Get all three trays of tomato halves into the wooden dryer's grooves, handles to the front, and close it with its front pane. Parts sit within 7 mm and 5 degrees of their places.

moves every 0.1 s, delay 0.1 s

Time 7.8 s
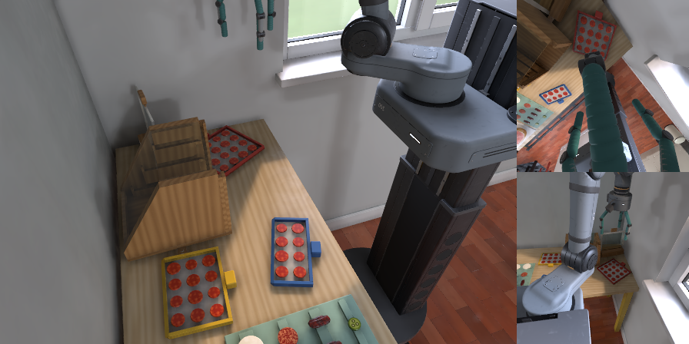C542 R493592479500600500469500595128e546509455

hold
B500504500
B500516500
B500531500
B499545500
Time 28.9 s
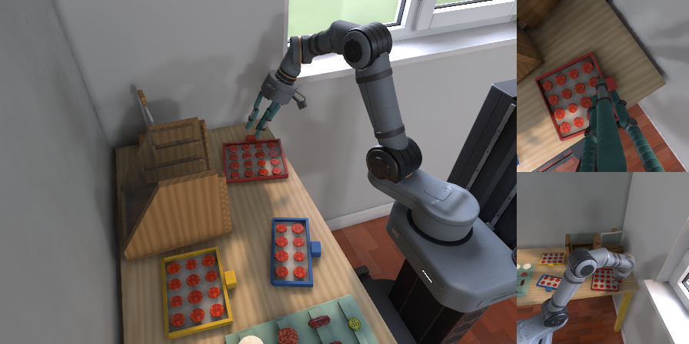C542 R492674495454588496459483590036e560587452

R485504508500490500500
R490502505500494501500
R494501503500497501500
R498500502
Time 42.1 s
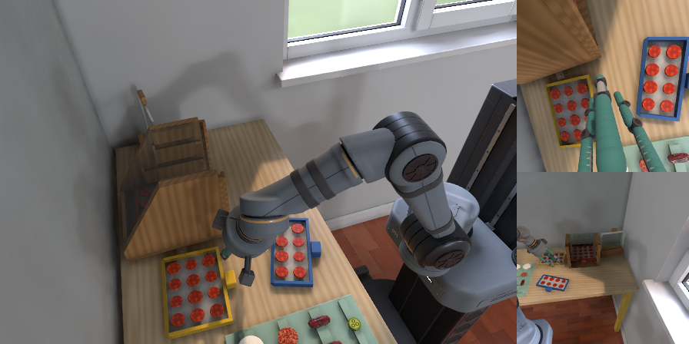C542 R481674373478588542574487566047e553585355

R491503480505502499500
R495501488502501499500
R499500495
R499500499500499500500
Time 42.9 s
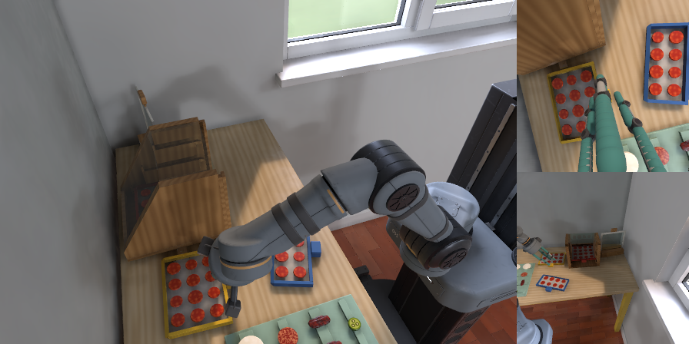C542 R478675365482586548575481563048e544592347

R498504501
R497508501
R497512501
R498513501
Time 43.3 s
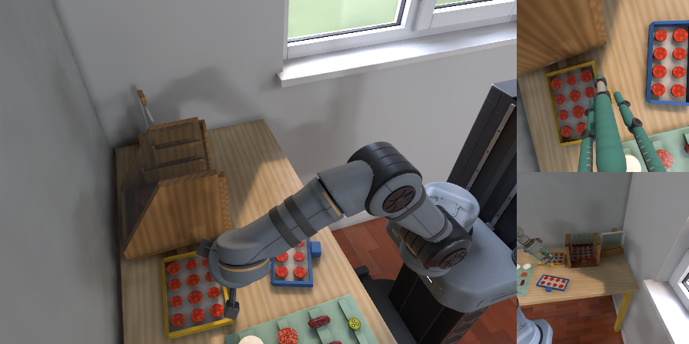C542 R477678366482586548575481563048e543593347

R499512500
R501512500
R500511500
R500508500
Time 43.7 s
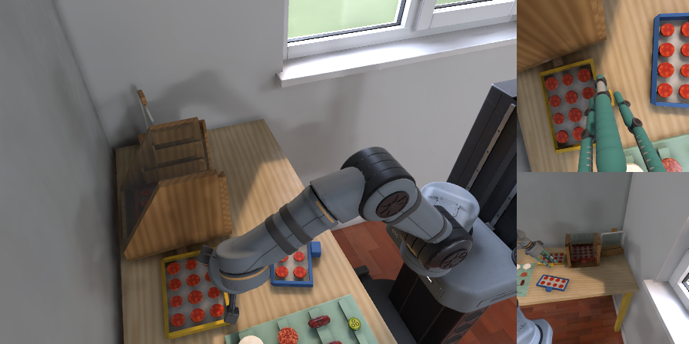C542 R476684366482586548575480563047e541595346

R500505500
hold
hold
hold
R500502501500500499460
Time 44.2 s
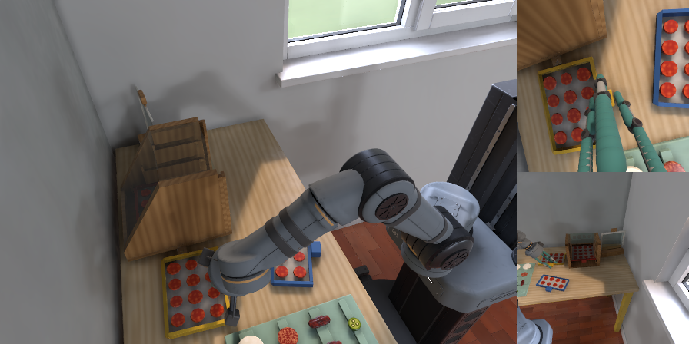C542 R476685366481586548575481563047e541595346

R500502501500500499460
R500502501500500499460
R500501501500500500460
hold
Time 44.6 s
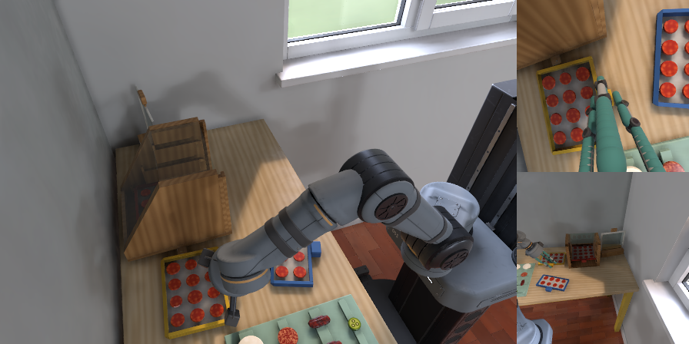C542 R476685365481586548575481564040e541596346

R500501501
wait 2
R500499501
R500496501
R500490501
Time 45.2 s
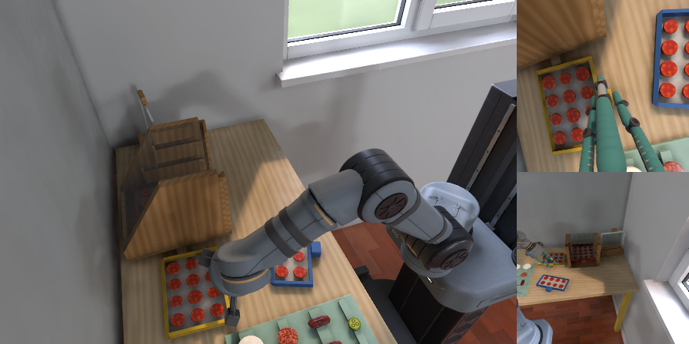C542 R477685366482586548575481564039e541595346

R501484500
R507482501
R514481503
R524483507
